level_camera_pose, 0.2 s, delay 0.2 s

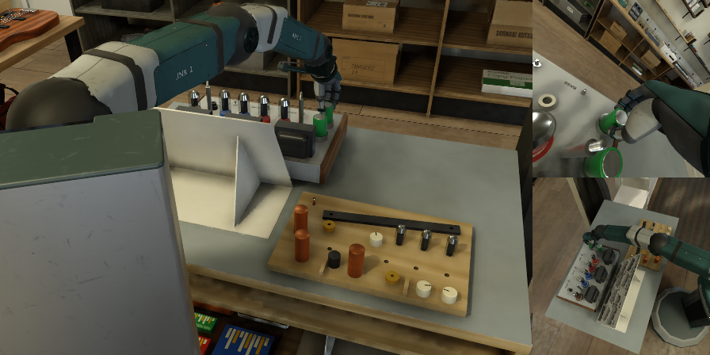R 137 650 1198, 0 100 0, 50 -1 86, 30, tips 15 24 124, 24 69 125, 6 70 125. Base. Camera 767, -2 59 81, 100 3 0
R534662550500600500550499586030t500500500i500500500m500500500 B500500500

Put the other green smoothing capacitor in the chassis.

R534663549500600500550500586044t500492500i500507500m500507501
